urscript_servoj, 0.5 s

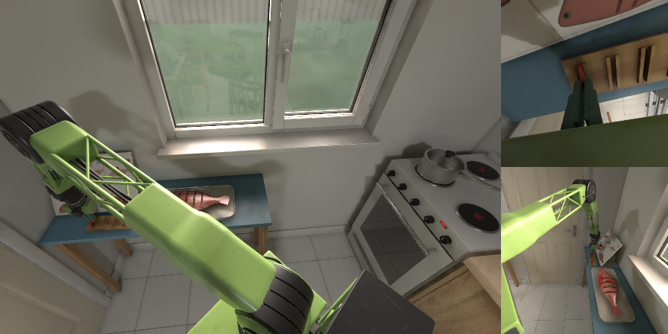R joints -16 66 82 0 32 58, 956 261 29, 0 0 -100, -67 -74 0, 5. Torso joints 816. Camera -1 136 942, 52 -51 -68, -71 -71 0
servoj([-0.2833, 1.1512, 1.4265, 0.0024, 0.5667, 1.0158])
rq_move(244)
set_torso([0.816])

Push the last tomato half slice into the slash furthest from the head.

servoj([-0.2763, 1.0869, 1.4664, 0.0030, 0.5911, 1.0081])
rq_move(241)
